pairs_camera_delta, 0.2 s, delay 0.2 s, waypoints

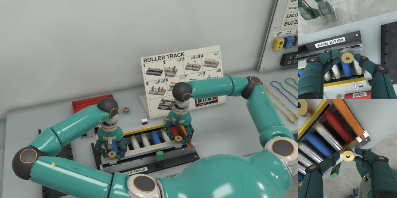R 118 158 1236, 0 79 62, 95 20 -25, 35, tips 0 -27 145, 12 25 146, -12 26 147. L -141 212 1167, -1 78 62, -100 1 -4, 35, tips 0 26 146, 12 -25 147, -12 -25 147. Base. Camera 1003, 0 -78 -62

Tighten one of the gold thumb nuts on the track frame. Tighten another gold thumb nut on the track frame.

R: position x=+0 y=+0 z=+0 rotation rx=+0.2 ry=-22.3 rz=-17.6 grip=-13 thumb thumb_x=+0 thumb_y=+7 thumb_z=+0 index index_x=+0 index_y=-7 index_z=+0 middle middle_x=+0 middle_y=-7 middle_z=+0 | L: position x=+0 y=-1 z=+0 rotation rx=+0.5 ry=-22.1 rz=-17.6 grip=-13 thumb thumb_x=+0 thumb_y=-4 thumb_z=+0 index index_x=+0 index_y=+10 index_z=+0 middle middle_x=+0 middle_y=+10 middle_z=+0 | base forward=+1 left=+1 turn_left=+0.0
